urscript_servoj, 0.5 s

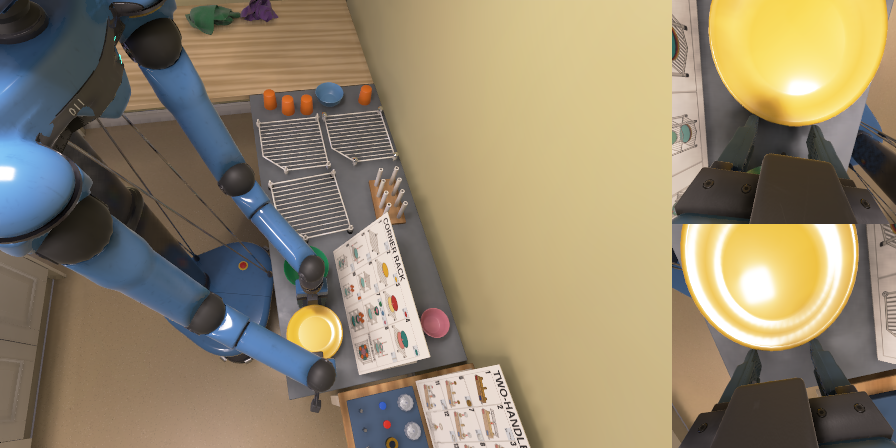R joints 21 16 65 8 -86 -122, 487 -339 837, -3 17 -99, 98 18 0, 64. L joints -41 25 51 7 -68 -41, 452 -145 836, 3 -17 -98, -98 -18 0, 64. Torso joints 818. Base. Camera 467 -425 1997, 4 44 -90, 100 6 7
servoj([0.3719, 0.2794, 1.1332, 0.1456, -1.5027, -2.1353]) # right
rq_move(81) # right
servoj([-0.7228, 0.4408, 0.8828, 0.1186, -1.1912, -0.7078]) # left
rq_move(81) # left
set_torso([0.818])
set_base([0.000, 0.000, 0.0000])

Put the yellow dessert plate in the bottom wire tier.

servoj([0.3625, 0.2538, 1.2311, 0.1473, -1.5726, -2.1166]) # right
servoj([-0.7281, 0.4238, 0.9749, 0.1153, -1.2623, -0.6935]) # left
set_base([0.000, 0.000, 0.0001])
